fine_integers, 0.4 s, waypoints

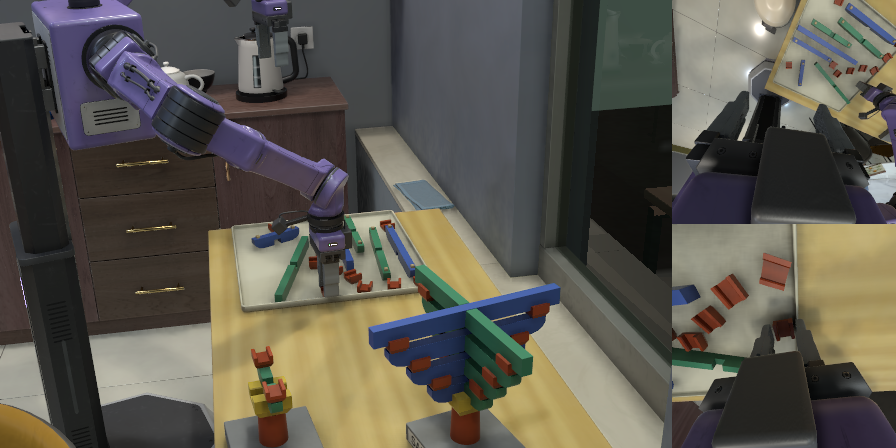R 368 -434 29, -1 0 -100, -17 -99 0, 33. L 421 -54 402, 0 0 -100, 0 -100 0, 94. Base. Camera -189 -1789 772, 36 85 -39, 91 -41 -4
36848,-43387,2933,-31276,2717,90,3310,42099,-5371,40204,31414,27,12,9400,0,0,0

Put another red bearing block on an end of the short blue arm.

36779,-43124,4115,-31280,2718,91,22,42090,-5374,40207,31413,28,14,9400,-1,-1,-1
